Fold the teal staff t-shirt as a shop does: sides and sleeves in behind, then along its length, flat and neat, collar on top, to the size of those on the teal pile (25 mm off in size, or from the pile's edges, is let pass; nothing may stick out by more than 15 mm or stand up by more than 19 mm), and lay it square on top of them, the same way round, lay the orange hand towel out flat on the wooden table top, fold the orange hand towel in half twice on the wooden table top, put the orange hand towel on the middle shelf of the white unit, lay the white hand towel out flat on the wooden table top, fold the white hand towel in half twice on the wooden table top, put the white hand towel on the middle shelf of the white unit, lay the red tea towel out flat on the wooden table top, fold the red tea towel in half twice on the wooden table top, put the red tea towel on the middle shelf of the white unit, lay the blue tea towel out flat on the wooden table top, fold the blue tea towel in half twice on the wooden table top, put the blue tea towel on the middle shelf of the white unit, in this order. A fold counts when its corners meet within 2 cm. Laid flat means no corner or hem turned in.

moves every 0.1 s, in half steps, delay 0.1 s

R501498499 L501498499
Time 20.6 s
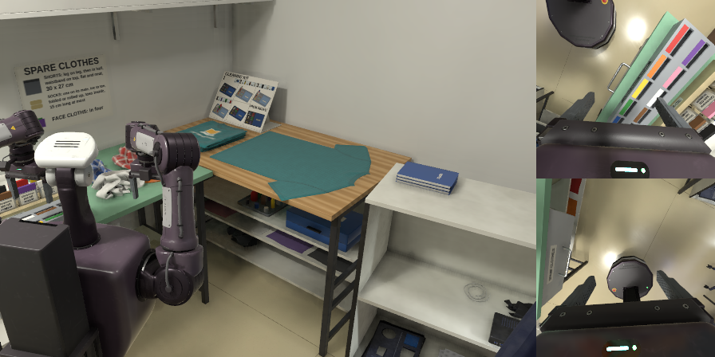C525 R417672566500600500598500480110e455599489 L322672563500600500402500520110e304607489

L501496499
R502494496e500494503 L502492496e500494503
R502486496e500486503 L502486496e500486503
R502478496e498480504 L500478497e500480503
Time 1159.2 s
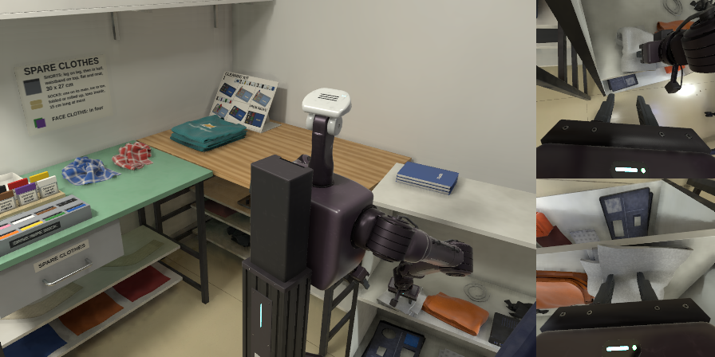C525 R651804607527586542415500553040e646692521 L601774590550582528562489422039e542674634

R513498523
R509498519500500500500
R506496510500500500503
R504488502499500501500
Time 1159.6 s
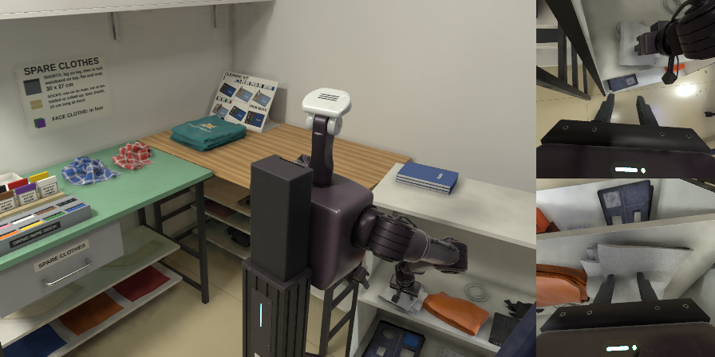C525 R653804610527587542415500553040e644693524 L601774590550582528562489422039e542674634

R503478497496500501504
R503470492494500502500
R504466486496500504500
R505468479496500504500e519474488
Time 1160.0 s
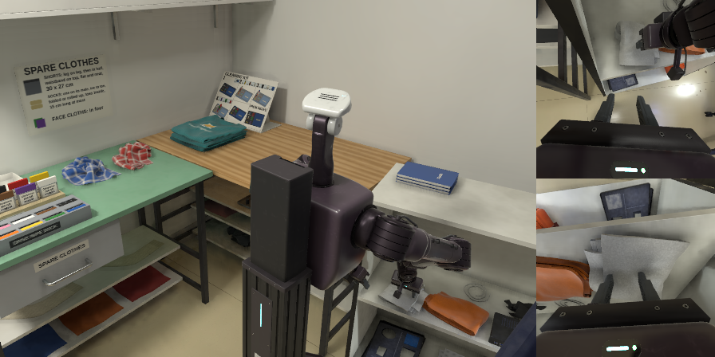C525 R654797608524589539415500553044e648689522 L601774590550582528562489422039e542674634

R507470472494500502500
R509470465494500502500
R512472460494500502500
R513478464496500504500
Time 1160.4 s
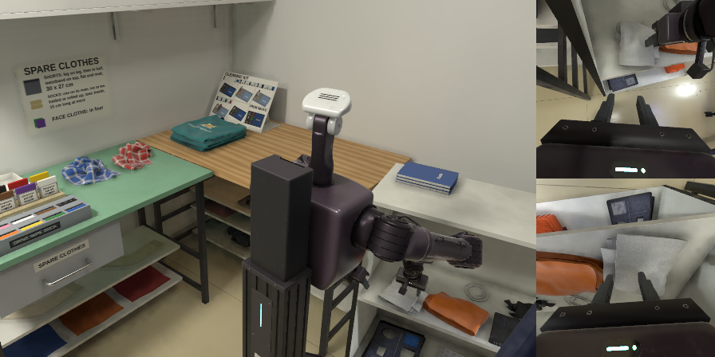C525 R657791601523591535415500553044e653683517 L601774590550582528562489422039e542674634

R507484472497500503500
R502490485 L500500500
hold
hold
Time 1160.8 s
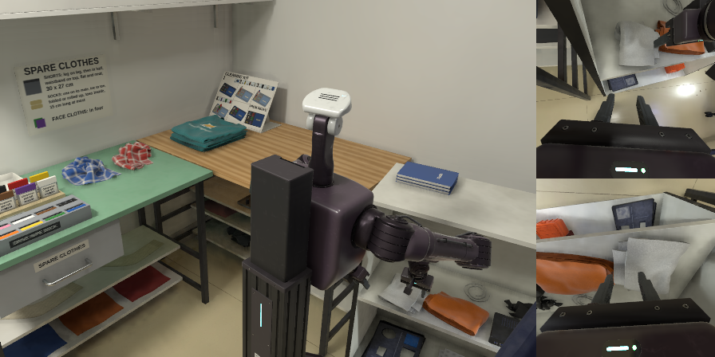C525 R657790598522591535415500553044e655681514 L601774590550582528562489422039e542674634

L499498499
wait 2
R499500499500506503500
R497502500501514504503
R494502500500520506500
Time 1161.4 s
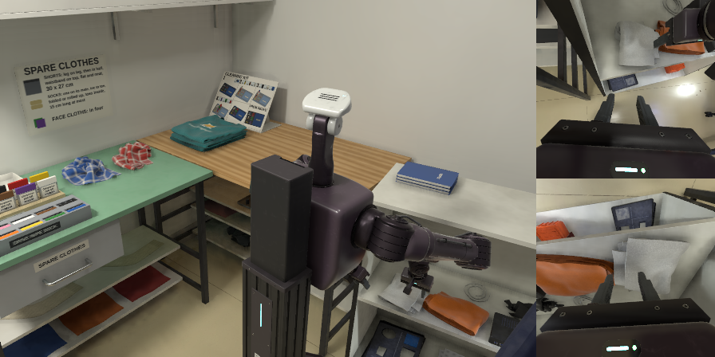C525 R657791598522592533419498559044e654682514 L602774590550582528562489422039e542674634

R494502500501526507500
R494502500501528507500
R493504498499528508500
R494502500499528508500
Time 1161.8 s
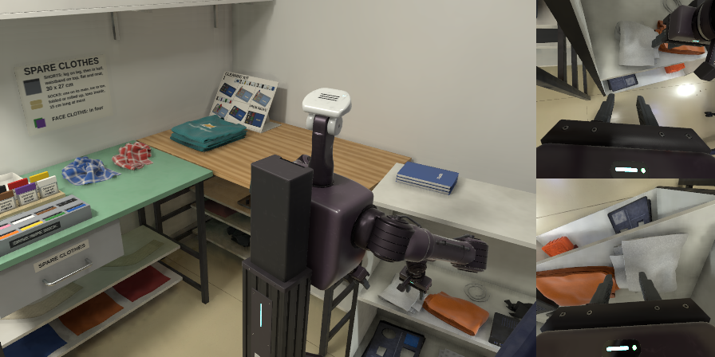C525 R656792598523593528434493575047e653685515 L601774590550582528562489422039e542674634

R496504498499528508503
R494504500501528510500
R494504500502528509500
R493504498501528507500
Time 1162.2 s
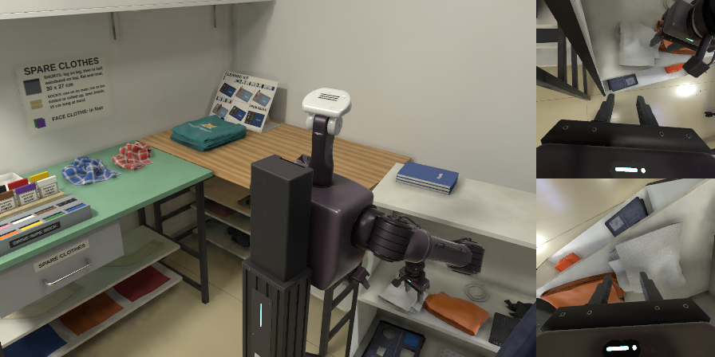C525 R655793598522594525450489586050e651688516 L601774590550582528562489422039e542674634

R494502500499528508503
R493502501499528508500
R493504501499528508500
R494504500499528508500
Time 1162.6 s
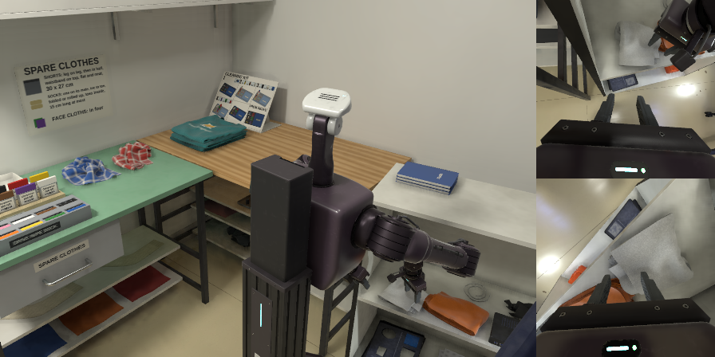C525 R654794598520596520470487595053e648691518 L601774590550582528562489422039e542674634

R496504498502528509503
R493504498502528509500
R496502498499528508500
R493502501499528508500
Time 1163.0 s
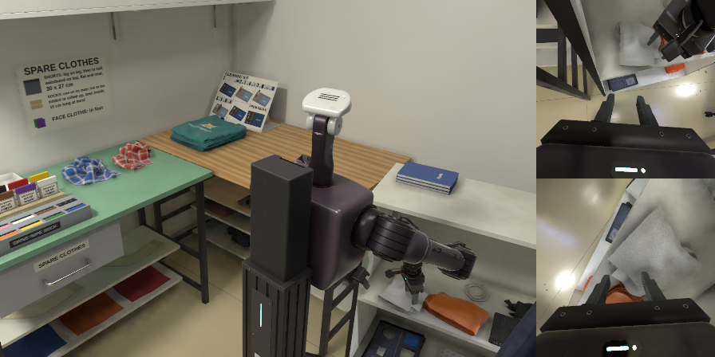C525 R653795598517597516495485599056e646694519 L601774590550582528562489422039e542674634

R494504500499528508503
R493504498499528508500
R493502498502528509500
R494504500502528509500
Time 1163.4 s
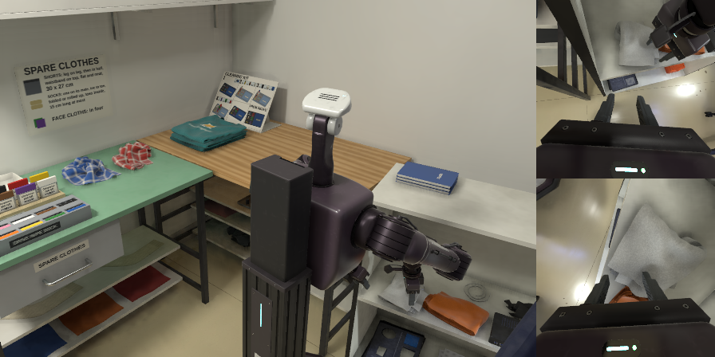C525 R652796598514598513518485597059e644696520 L601774590550582528562489422039e542674634

R494504500499528508503e489504515
R493502501499526508500
R494502500499526508500
R495504497501528510500
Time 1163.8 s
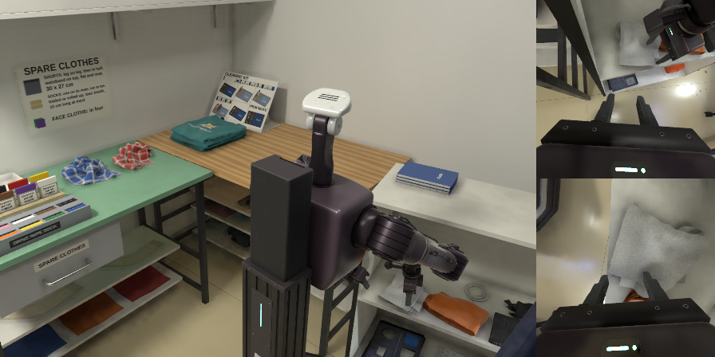C525 R651797598510599510536487592062e642697522 L601774590550582528562489422039e542674634

R493504498502528509500
R496502498500522506500
R497500500500516503503
R497500500501508501500
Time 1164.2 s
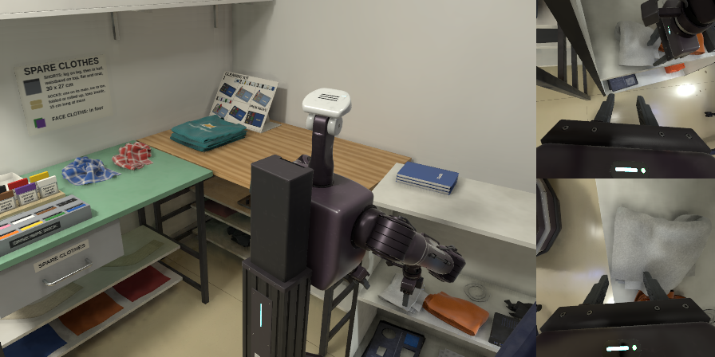C525 R650798598507599510553488584062e641699523 L601774590550582528562489422039e542674634

hold
hold
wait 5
R501498499
hold
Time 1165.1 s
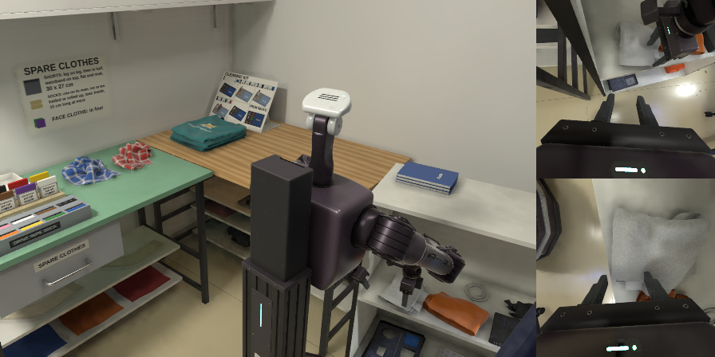C525 R650798598507599510553488584065e641699523 L601774590550582528562489422039e542674634

hold
hold
R497506497
R497516497
R497522497499500501500
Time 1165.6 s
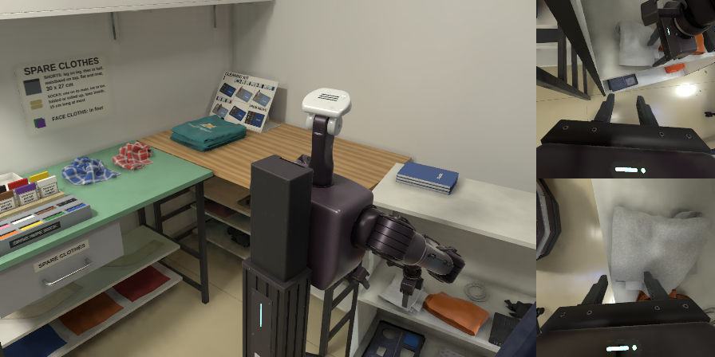C525 R650801598506599510553488584065e640700523 L601774590550582528562489422039e542674634

R499524499
R497522500
R499516499
R499508499
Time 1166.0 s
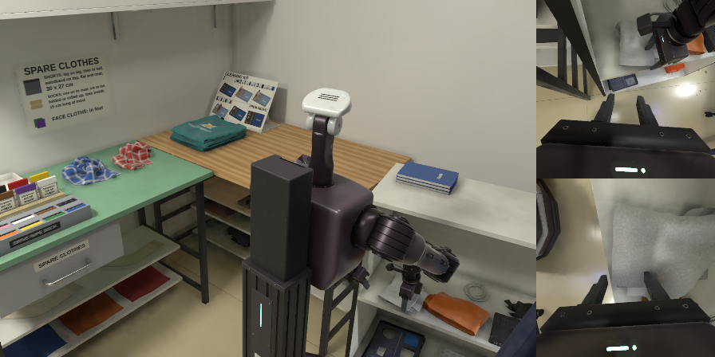C525 R650805598506599509553489584065e638701525 L601774590550582528562489422039e542674634

R500504500501500499492
R501502501
R503500503501500499485
R502498506503500497500
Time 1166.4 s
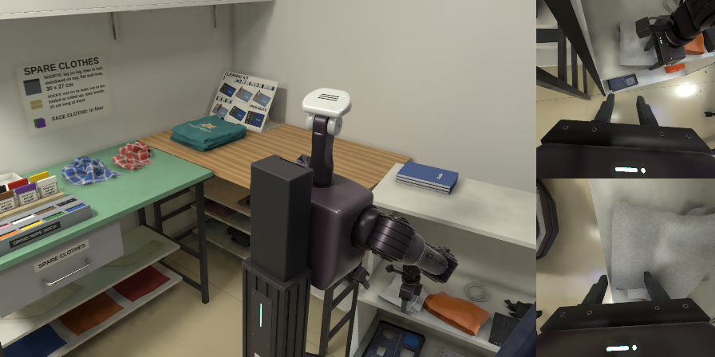C525 R650806598507599510553488584065e637701526 L601774590550582528562489422039e542674634

R502498506503500497478
R504498504504500499500
R504498504504500499490
R502498506504500496490
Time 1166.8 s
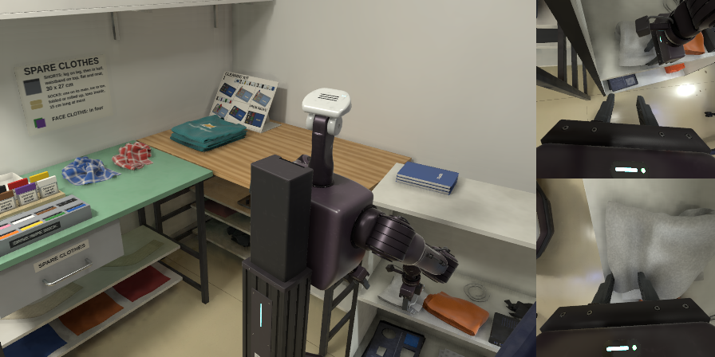C525 R652806600508599513553485584034e638701525 L601774590550582528562489422039e542674634

R502498506506500495494
R502498506507500496500
R502500506507500496492
R504500504509500495500
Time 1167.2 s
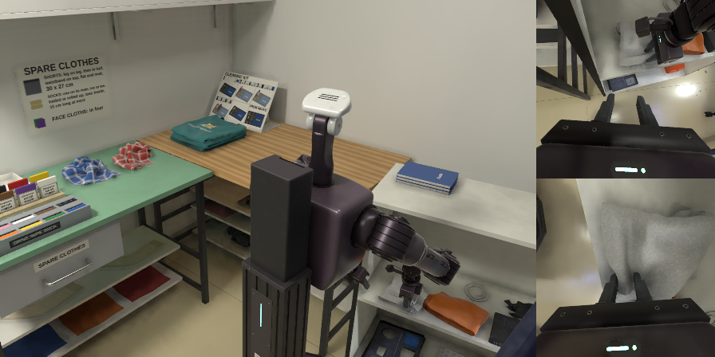C525 R652806602511598518552479583020e638702523 L601774590550582528562489422039e542674634

R504498504510500494493
R505498506512500492500
R502498506510500494493
R502498506507500496493
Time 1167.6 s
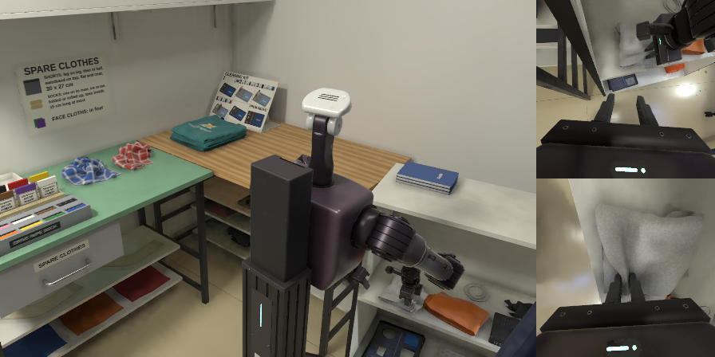C525 R653806603516595525551470581008e640703518 L601774590550582528562489422039e542674634

R503498503
R501498501
hold
hold
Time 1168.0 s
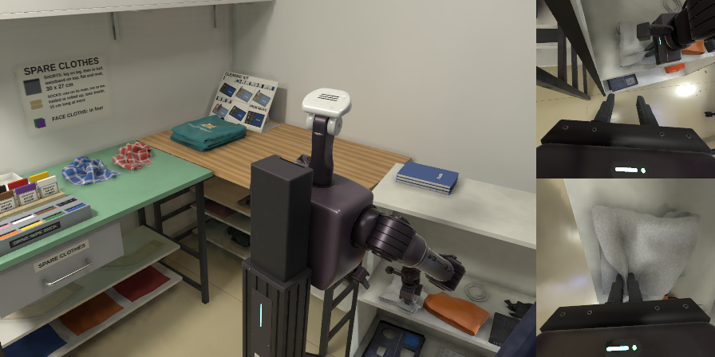C525 R654806604516595526551469580008e640703518 L601774590550582528562489422039e542674634

hold
R499492499
R496486498
R496480498
R496476498
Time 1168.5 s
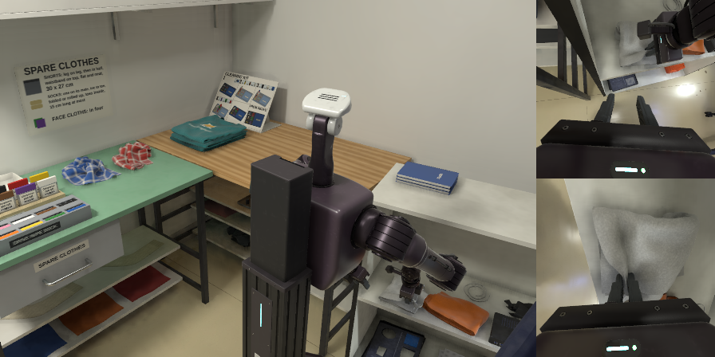C525 R653804603516595526551469580008e641702517 L601774590550582528562489422039e542674634

R496474498
R493474498
R490474501
R490474501
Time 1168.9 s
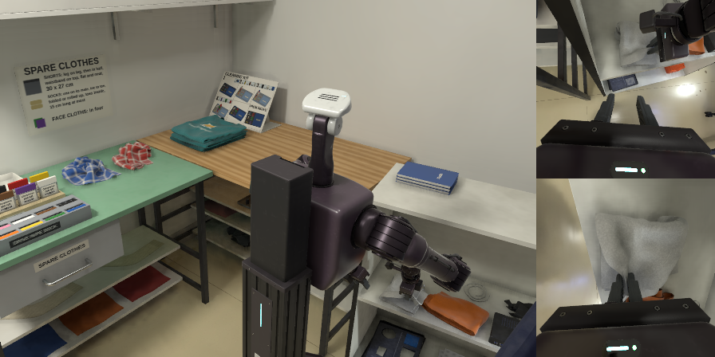C525 R652799603516595526551469580008e643701515 L601774590550582528562489422039e542674634

R487472503
R481472506
R478474509
R478480509
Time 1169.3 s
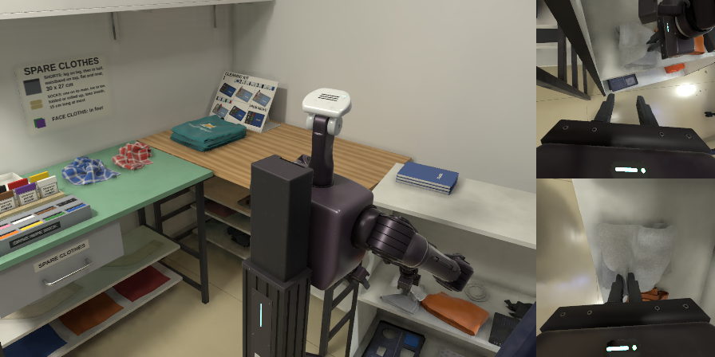C525 R649792605517595526551469580008e644700515 L601774590550582528562489422039e542674634

R477490510
R477500510e493498519
R477510510
R477516513
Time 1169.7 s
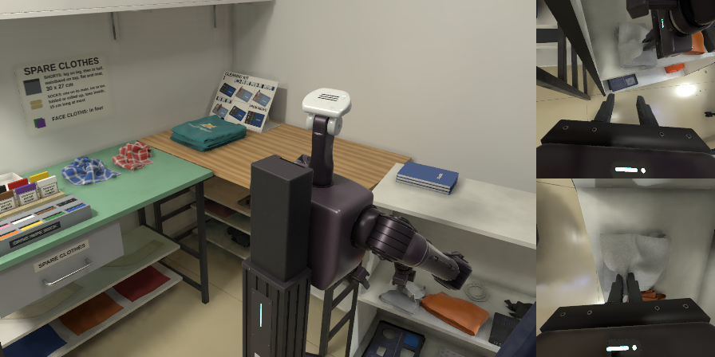C525 R644792607516595526551469580008e643700518 L601774590550582528562489422039e542674634

R478520509
R483520507
R488520505
R491518502
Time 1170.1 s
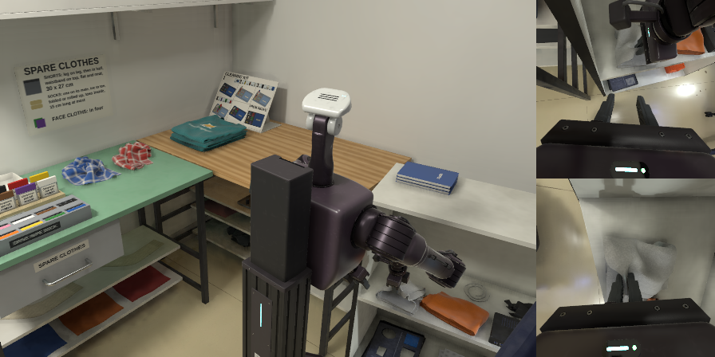C525 R640797609516595526551469581008e640702521 L601774590550582528562489422039e542674634

R494518502
R497518500
R497514500
R497510500
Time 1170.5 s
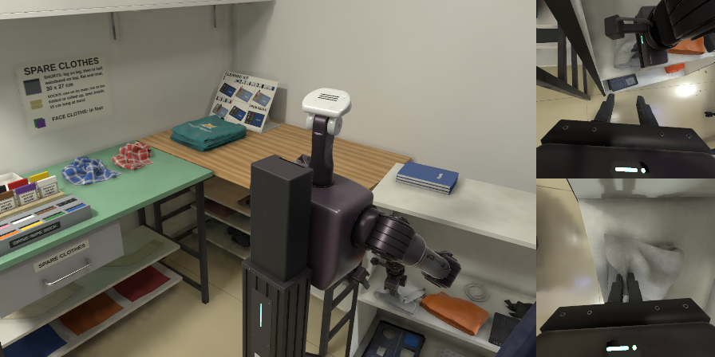C525 R640801609516595526551469580008e638703522 L601774590550582528562489422039e542674634

hold
R499500499
hold
hold
hold
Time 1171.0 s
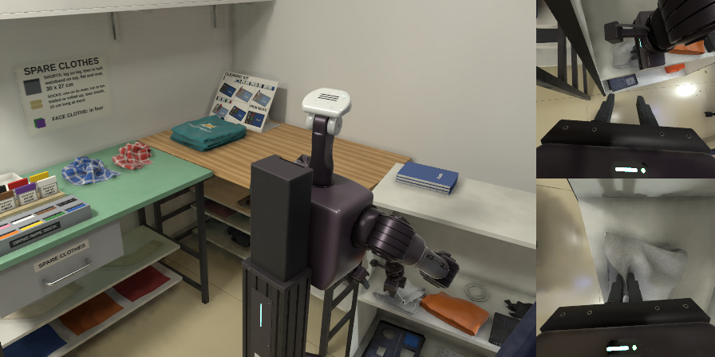C525 R639802609516595526551469580008e638704522 L601774590550582528562489422039e542674634

R499498499500500500506
R497498497500500500514
R496496496496500501500
R496496493493500504518
R495494494493500504500
R495494494494500502511
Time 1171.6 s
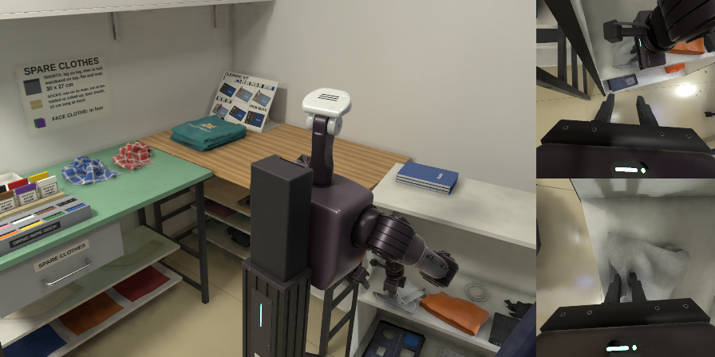C525 R639802608515596523551473581026e637703523 L601774590550582528562489422039e542674634

R495488494494500505500
R495480491491500505503
R498466491491500505500
R502456493491500505503
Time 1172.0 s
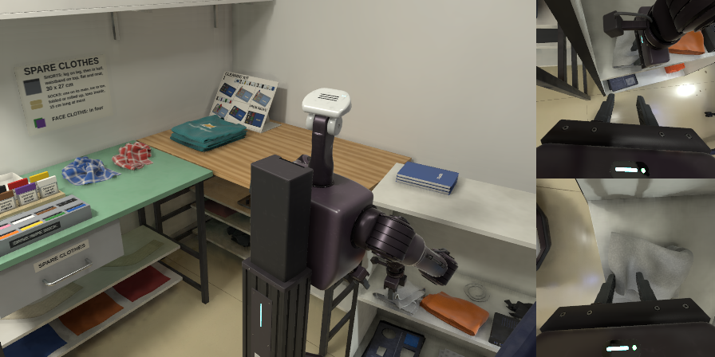C525 R638797607511598517552480583037e637702525 L601774590550582528562489422039e542674634

R506458492491498505500
R506466492491496505500
R509480489494486502500
R509492489496474501500
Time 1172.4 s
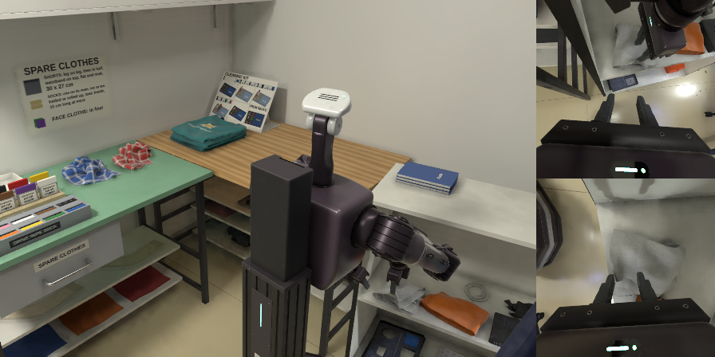C525 R639790606507599512550486585040e639699526 L601774590550582528562489422039e542674634

R510498491496470501500
R513498491497470500503
R513498491497468500500
R516498491499468501500
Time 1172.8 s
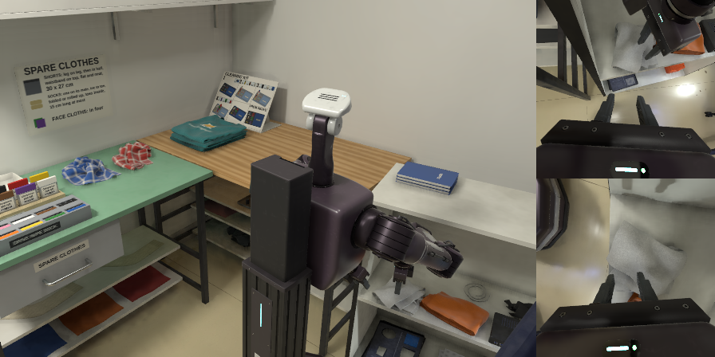C525 R642790604504599511530489595040e641696526 L601774590550582528562489422039e542674634

R518498490499470501500
R519498488497470500500
R518498490497470500500
R520498490497470500500
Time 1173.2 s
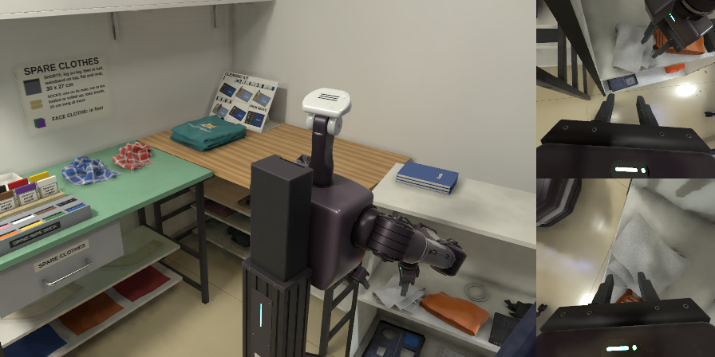C525 R646790601501600509503491600043e643694526 L601774590550582528562489422039e542674634

R522498489497470500500
R522498489497470500500
R520498490497476500500
R513498494499482501500
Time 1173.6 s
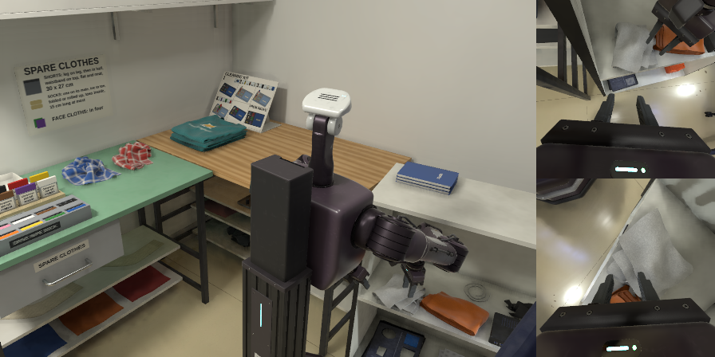C525 R652790599499600507482493598043e644691527 L601774590550582528562489422039e542674634

R507498496
hold
hold
hold
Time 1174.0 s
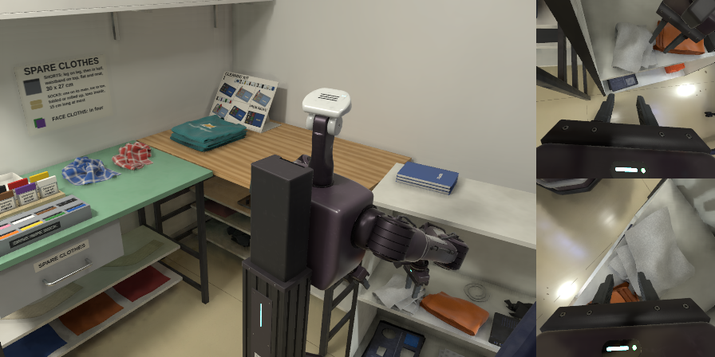C525 R653790599498600507478493597043e644691527 L601774590550582528562489422039e542674634

R497498497500506500500
R498500494500514500500
R498502491499522499500
R498504489500528500500
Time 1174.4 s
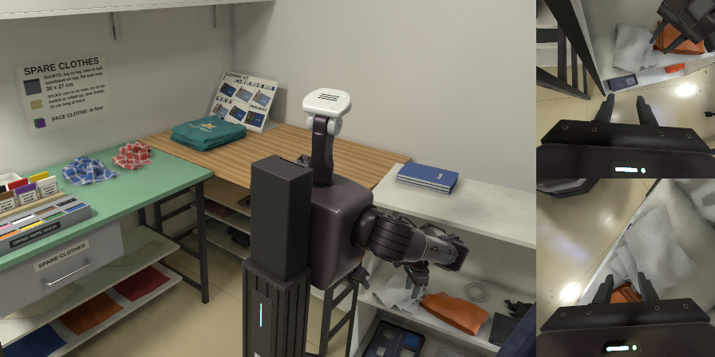C525 R652791598499600507490493599043e644692526 L601774590550582528562489422039e542674634

R498506489500532500500
R498508489500532500500
R498508491500530500500
R498510491500532500497
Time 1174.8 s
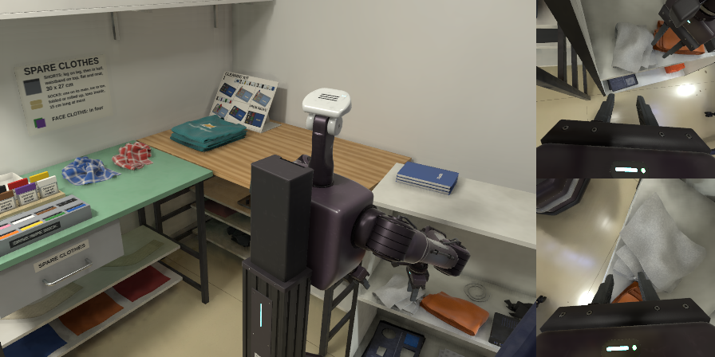C525 R652793596501600506512494599043e644694523 L601774590550582528562489422039e542674634

R499512493500532500500
R498514491500530500500
R498514494499532499500
R499514496499532499500
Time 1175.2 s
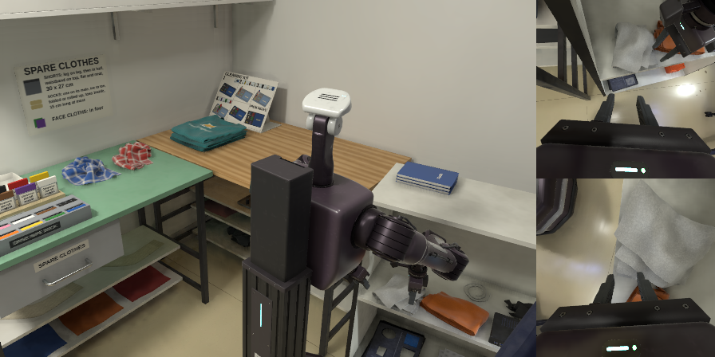C525 R652796595503600505538494592040e642697523 L602774590550582528562489422039e542674634

R499516496500530500500
R499516496500530500500
R499516496500532500500
R497518497500530500497
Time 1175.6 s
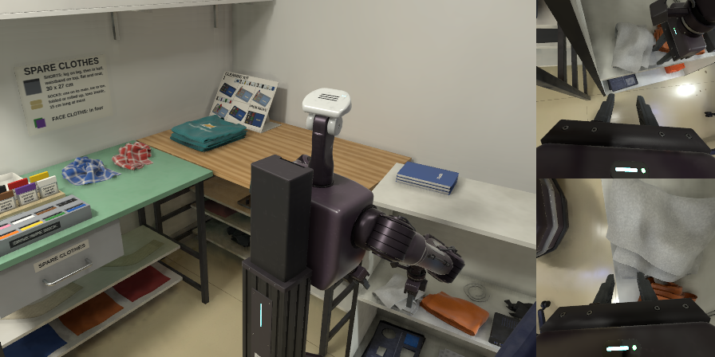C525 R652800594503600505557494582040e640700523 L601774590550582528562489422039e542674634

R499520499500520500500
R499522499500508500497
R499522499500502500497
R499518499
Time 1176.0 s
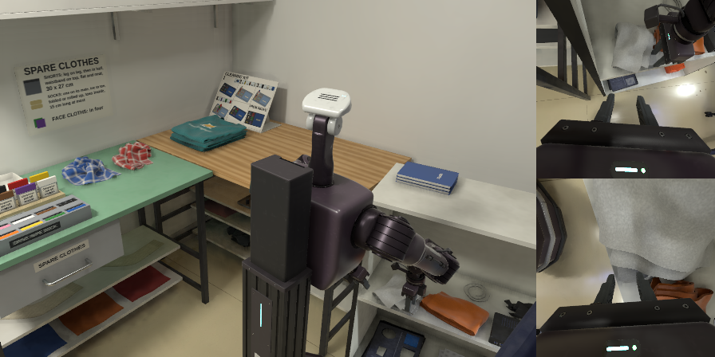C525 R652806594503600504564495576037e637702525 L601774590550582528562489422039e542674634

R499512499
R500506500501500499495
R501500501
R503498503501500499492
